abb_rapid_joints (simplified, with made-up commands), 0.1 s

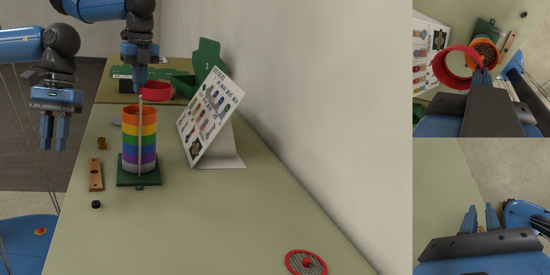R joints 11 1 101 -20 -97 -105, 435 -361 184, 0 -34 -94, -100 -1 0, 22. L joints -33 37 62 0 -100 -28, 557 -93 256, -1 1 -100, -87 -49 0, 4. Torso joints 825. Base. Camera 772 -1018 513, -1 92 -38, 99 5 9
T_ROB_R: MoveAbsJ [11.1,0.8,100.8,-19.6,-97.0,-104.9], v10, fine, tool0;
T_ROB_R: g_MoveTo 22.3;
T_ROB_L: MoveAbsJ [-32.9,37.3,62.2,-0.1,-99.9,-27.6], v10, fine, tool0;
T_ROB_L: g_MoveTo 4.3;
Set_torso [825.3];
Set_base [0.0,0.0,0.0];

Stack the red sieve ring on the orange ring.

T_ROB_R: MoveAbsJ [11.1,0.8,100.7,-19.6,-97.0,-104.8], v10, fine, tool0;
T_ROB_L: MoveAbsJ [-36.4,35.8,63.4,0.1,-99.7,-24.1], v300, fine, tool0;
T_ROB_L: g_MoveTo 0.0;
Set_base [0.1,-0.1,0.0];
